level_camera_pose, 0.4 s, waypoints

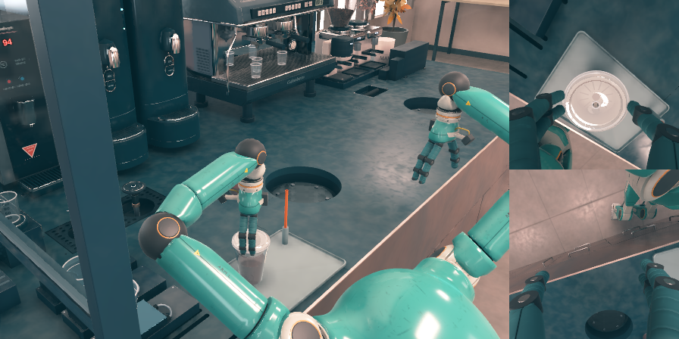R 496 592 1161, 0 100 0, -84 0 -54, 126, tips 0 -75 146, 12 74 147, -12 74 147. L -9 707 1007, 0 100 0, 13 0 99, 89, tips 0 56 145, 12 -49 147, -12 -50 146. Base. Camera 843, 0 45 89, 100 0 0
R624648540500600500416500446126t500500500i500500500m500500500 L498677502500600500513500599089t500500500i500500500m500500500 B500500500

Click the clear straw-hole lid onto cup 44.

L498679502500600499513501599074t500487501i500509500m500510500
